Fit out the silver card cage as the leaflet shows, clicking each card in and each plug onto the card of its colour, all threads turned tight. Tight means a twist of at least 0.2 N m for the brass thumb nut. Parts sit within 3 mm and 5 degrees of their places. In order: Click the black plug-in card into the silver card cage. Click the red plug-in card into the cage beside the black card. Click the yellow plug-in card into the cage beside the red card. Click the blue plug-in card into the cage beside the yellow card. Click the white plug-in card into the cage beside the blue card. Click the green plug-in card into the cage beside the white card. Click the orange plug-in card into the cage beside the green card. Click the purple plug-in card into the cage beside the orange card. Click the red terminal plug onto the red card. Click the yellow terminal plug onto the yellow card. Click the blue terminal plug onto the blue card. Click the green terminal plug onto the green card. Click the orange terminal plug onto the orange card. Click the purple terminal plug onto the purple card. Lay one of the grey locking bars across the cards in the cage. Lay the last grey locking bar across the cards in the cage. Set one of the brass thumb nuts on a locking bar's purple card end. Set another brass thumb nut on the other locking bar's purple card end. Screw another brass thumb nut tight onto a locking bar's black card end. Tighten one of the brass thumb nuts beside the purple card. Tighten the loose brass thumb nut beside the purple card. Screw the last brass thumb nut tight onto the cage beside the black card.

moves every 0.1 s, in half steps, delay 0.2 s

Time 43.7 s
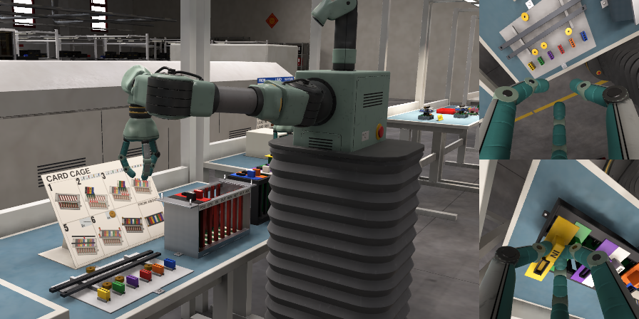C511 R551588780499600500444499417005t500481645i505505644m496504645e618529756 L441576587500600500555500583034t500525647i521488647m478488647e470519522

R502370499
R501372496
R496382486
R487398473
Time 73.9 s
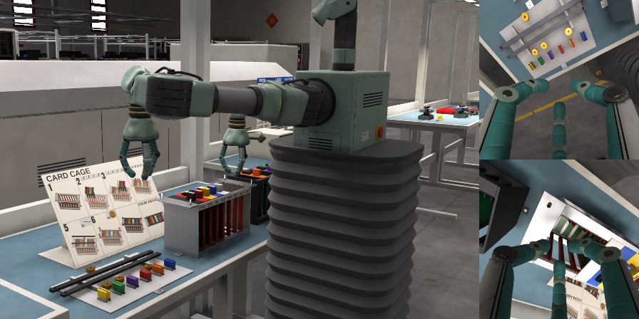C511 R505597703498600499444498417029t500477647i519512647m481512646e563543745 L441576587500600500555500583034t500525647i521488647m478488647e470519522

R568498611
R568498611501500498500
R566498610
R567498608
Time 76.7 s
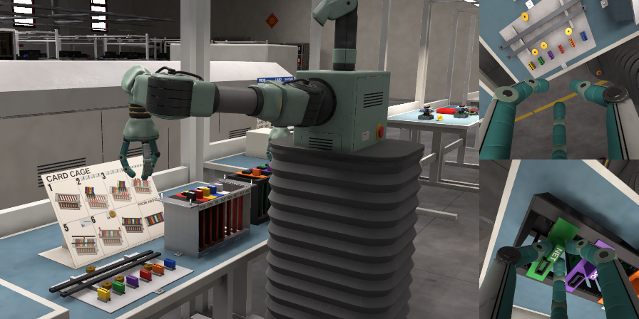C511 R546605772500600500444500417020t500481646i515509647m485509647e615538755 L441576587500600500555500583034t500525647i521488647m478488647e470519522

Rt500542466i457474449m542474449
Rt500542465i466474458m534475458
Ri465475456m535475456
R501480496t500540467
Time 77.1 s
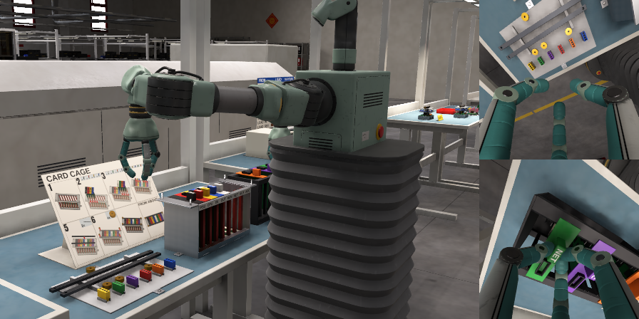C511 R546606773500600500444500417007t500485645i504508642m494508642e615538755 L441576587500600500555500583034t500525647i521488647m478488647e470519522

R501452496
R499418496
R499392496
R501376496
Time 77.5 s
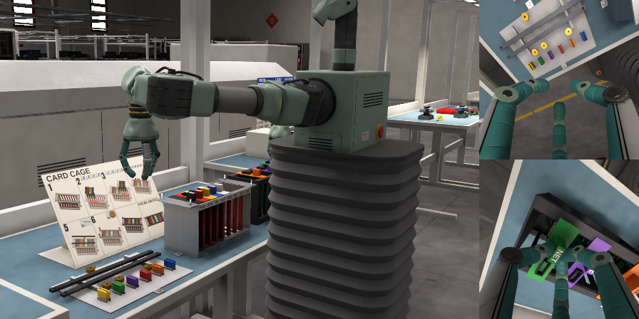C511 R546596772500600500444500417007t500485645i504508642m494508642e615535756 L442576587500600500555500583034t500525647i521488647m478488647e470519522

R502370499
R502370499
R501370498
R498376491
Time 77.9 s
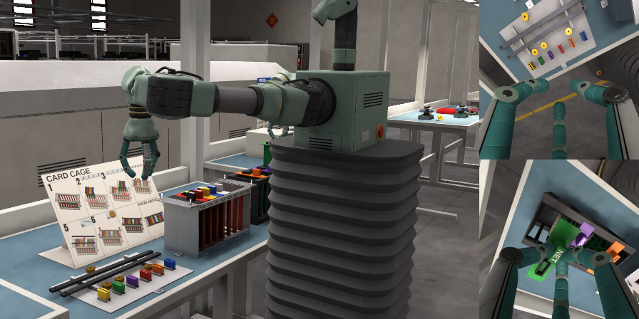C511 R546576772500600500444500417007t500485645i503509642m494508642e615526756 L441576587500600500555500583034t500525647i521488647m478488647e470519522

R493388481
R482412462
R466442436
R452470414502500501500
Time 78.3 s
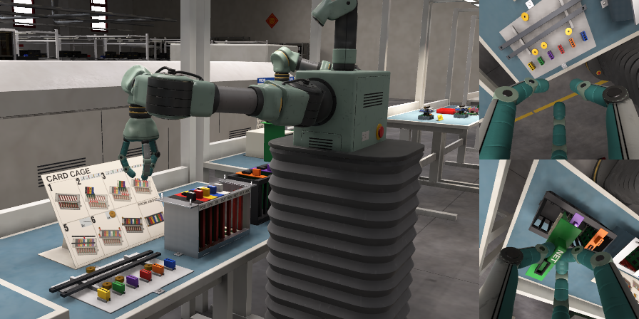C511 R544554768500600500444500417007t500485645i503509642m494508642e611516756 L442576587500600500555500583034t500525647i521488647m478488647e470519522

R443486399
R439494391
R438498389
R440498389
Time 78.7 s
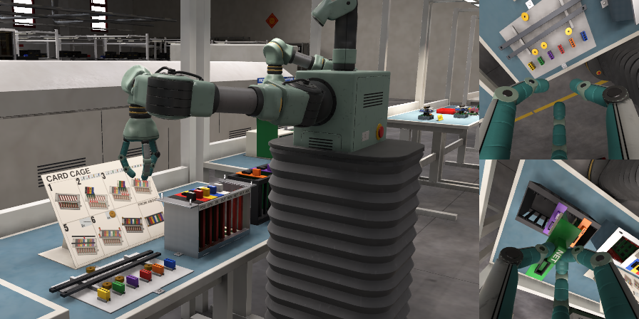C511 R533552750500600501444501417007t500485645i503509642m494508642e602514756 L441576587500600500555500583034t500525647i521488647m478488647e470519522

R440498389
R440496389
R440498389
R440498389
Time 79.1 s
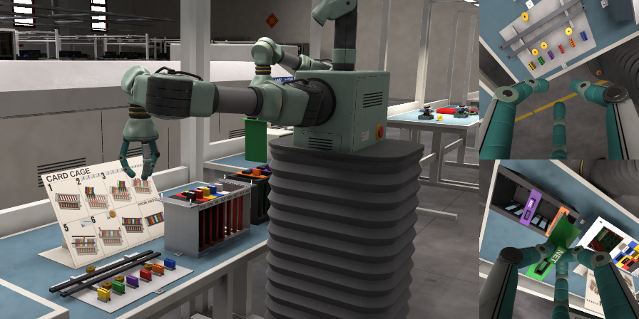C511 R523552732500600501444501417007t500485645i503509642m494508642e586515754 L441576587500600500555500583034t500525647i521488647m478488647e470519522

R440496389
R440496389
R439496391
R441498392
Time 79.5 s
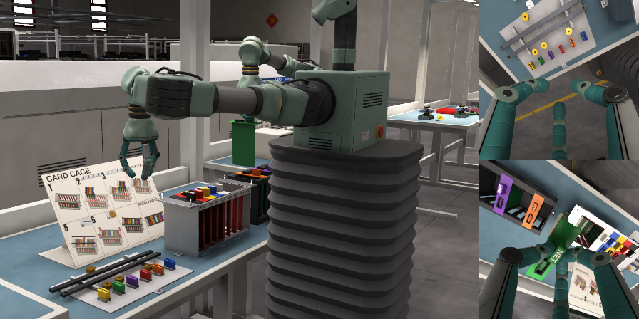C511 R511552711500600501444501417007t500485645i503509642m494508642e566516747 L441576587500600500555500583034t500525647i521488647m478488647e470519522

R441498392
R443500394
R445502399
R458518422
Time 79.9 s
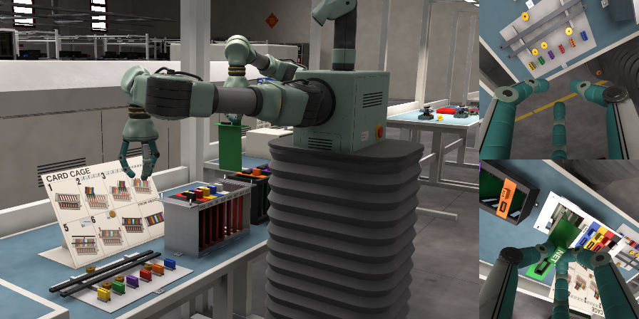C511 R499552691500600501444501417007t500485645i503509642m494508642e548516736 L441576587500600500555500583034t500525647i521488647m478488647e470519522

R476542452
R493548481
R503530497
R504508501
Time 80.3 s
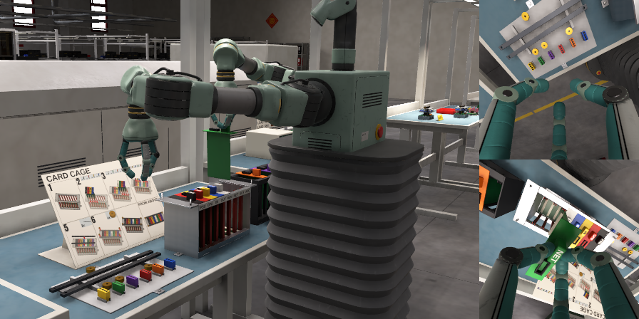C511 R493559680500600501444501417007t500485645i503509642m494508642e539520729 L441576587500600500555500583034t500525647i521488647m478488647e470519522

R504498501
hold
hold
R503504503499496504500
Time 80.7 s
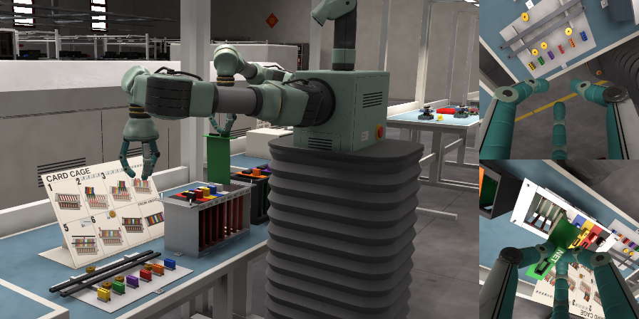C511 R493560680500600501444500417007t500485645i503509642m494508642e539521729 L441576587500600500555500583034t500525647i521488647m478488647e470519522

R507510506498494506500
R507524506
R505534504
R504542501500498500500
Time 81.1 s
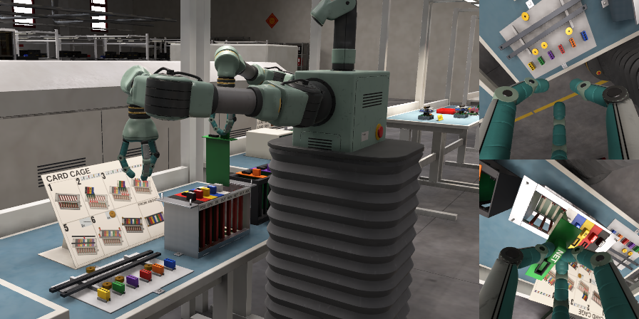C511 R493562680497600500446498416007t500485645i503509642m494508642e540524730 L441576587500600500555500583034t500525647i521488647m478488647e470519522

R502546501
R502560499
R504576499
R504596501
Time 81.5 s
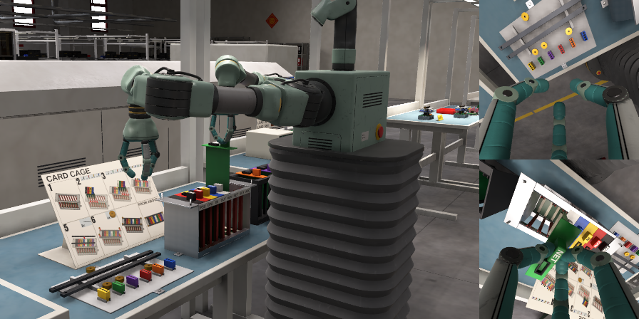C511 R493572681498600500446499416007t500485645i503509642m494508642e541531730 L441576587500600500555500583034t500525647i521488647m478488647e470519522

R504606501
R504608501e513570497
R504604501t500539468e512562495
R503594503
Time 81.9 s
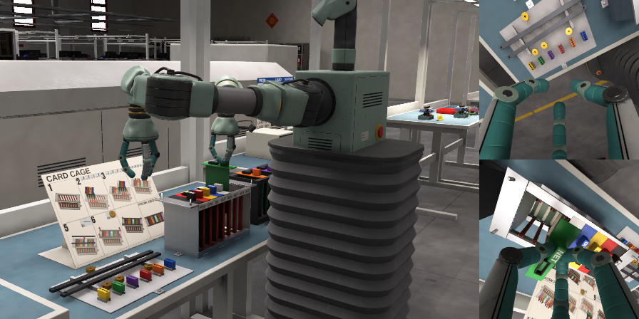C511 R493592680497600500447498415007t500486645i503509642m494508642e543543730 L442576587500600500555500583034t500525647i521488647m478488647e470519522

R503576505
R503558505
R503548505
R505544504
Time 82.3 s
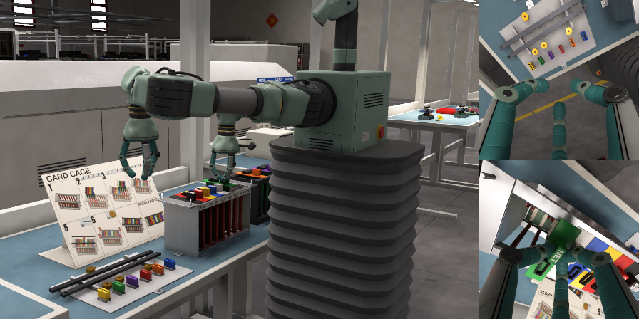C511 R493603681497600500447498415007t500486645i503509642m494509642e545551730 L441576587500600500555500583034t500525647i521488647m478488647e470519522

R506538502
R504530499
R502530499
R501530496i467474458
